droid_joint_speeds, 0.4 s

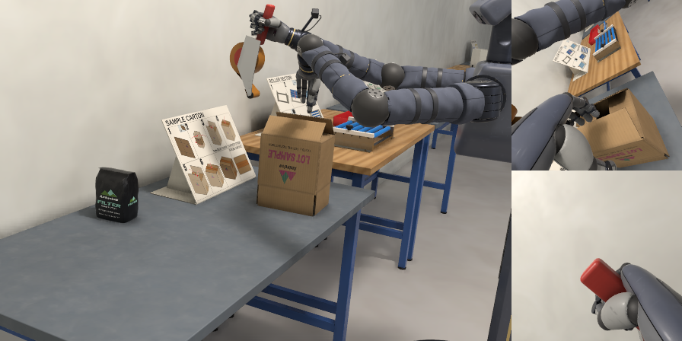R joints 87 -7 -57 41 151 16 -16, 795 142 1390, 46 88 14, 81 -48 34, 0, tips 19 60 107, 20 40 77, 6 33 75, -8 28 72, -19 31 76. L joints 83 49 -61 91 -72 76 147, 558 172 1145, 6 -10 -99, -27 96 -11, 70, tips 15 -4 124, 21 -89 125, 4 -89 125, -12 -90 121, -27 -91 108. Torso joints 725. Base. Camera -57 1945 1446, 39 -88 -27, -90 -42 7

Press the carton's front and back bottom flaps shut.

[0.00, 0.00, 0.00, 0.01, 0.00, 0.00, 0.00, 1.00, 0.000, 0.000, 0.000, 0.000, 0.000, 0.000, 0.000, 0.000, 0.000, 0.000, 0.000, 0.000, 0.000, 0.000, 0.000, 0.10, -0.46, -0.13, -0.35, 0.04, 0.34, -0.35, 0.27, 0.000, 0.000, 0.000, 0.000, 0.000, 0.000, 0.000, 0.000, 0.000, 0.000, 0.000, 0.000, 0.000, 0.000, 0.000, 0.000, 0.000, 0.000, 0.000]
